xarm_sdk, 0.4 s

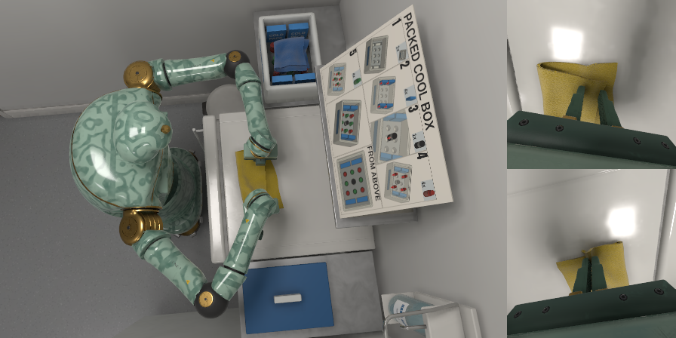R 504 -197 47, 5 0 -100, -99 -9 -5, 4. L 507 -5 27, -1 1 -100, 100 -5 -1, 25. Base. Camera 470 -306 1277, 1 21 -98, 100 -5 0
right.set_servo_cartesian([503.9, -196.9, 46.7, -177.4, -0.1, -84.6])
right.set_gripper_position(29)
left.set_servo_cartesian([507.4, -5.5, 26.6, -179.5, -0.3, 87.2])
left.set_gripper_position(190)
base.move(0.0, 0.0, 0.0)

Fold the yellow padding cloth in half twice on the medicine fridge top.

right.set_servo_cartesian([503.9, -197.2, 46.7, -177.4, -0.1, -84.7])
right.set_gripper_position(0)
left.set_servo_cartesian([507.7, -6.2, 24.7, -179.6, -0.4, 87.1])
